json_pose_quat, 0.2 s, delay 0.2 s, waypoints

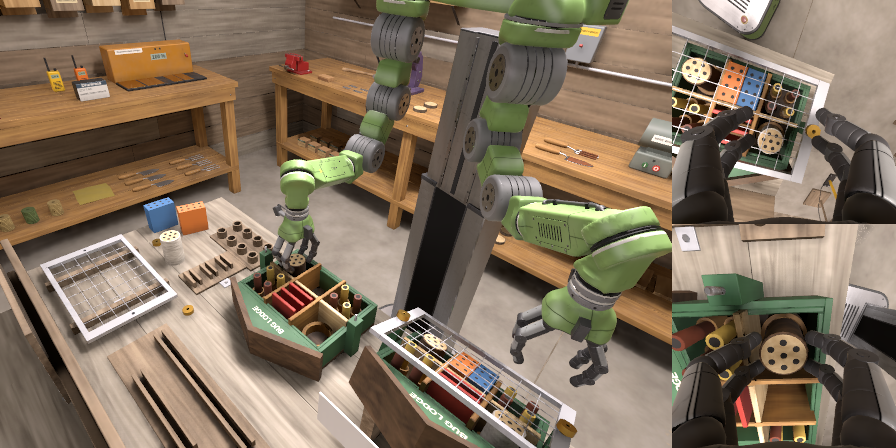R 462 -40 900, 1 0 -100, -97 -24 -1, 48, tips 19 -32 146, 18 32 146, -18 31 146, -18 -31 146. L 289 541 1061, 0 0 -100, -54 84 0, 70, tips 19 43 147, 18 -43 147, -18 -43 147, -18 43 147. Base. Camera 823 663 1581, -46 -67 -57, -85 52 7
{"right": {"position": [0.462, -0.040, 0.900], "rotation": [0.002, -0.788, 0.615, -0.002], "gripper": 0.048, "thumb": [0.019, -0.032, 0.146], "index": [0.018, 0.032, 0.146], "middle": [-0.018, 0.031, 0.146], "ring": [-0.018, -0.031, 0.146]}, "left": {"position": [0.289, 0.541, 1.061], "rotation": [0.001, 0.279, -0.960, 0.000], "gripper": 0.070, "thumb": [0.019, 0.043, 0.147], "index": [0.018, -0.043, 0.147], "middle": [-0.018, -0.043, 0.147], "ring": [-0.018, 0.043, 0.147]}, "base": [0.000, 0.000, 0.000]}

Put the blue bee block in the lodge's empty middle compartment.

{"right": {"position": [0.462, -0.040, 0.906], "gripper": 0.051, "thumb": [0.019, -0.033, 0.146], "index": [0.018, 0.034, 0.146], "middle": [-0.018, 0.034, 0.147], "ring": [-0.018, -0.033, 0.146]}, "left": {"rotation": [0.000, 0.279, -0.960, 0.002]}}
